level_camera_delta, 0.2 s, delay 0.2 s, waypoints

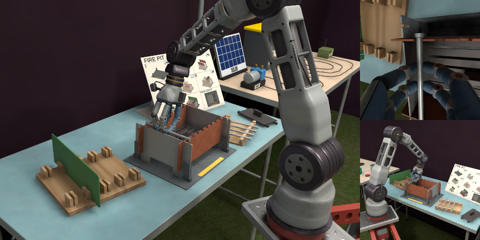R -25 542 1090, -19 94 -28, 55 34 76, 4, tips 18 -10 146, 18 11 146, -18 11 145, -18 -10 146. Base. Camera 681, 3 42 91, 100 -6 0

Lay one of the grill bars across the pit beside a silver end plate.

R500499500500499499504t500498500i500502500m500502500r500498500 B500500500
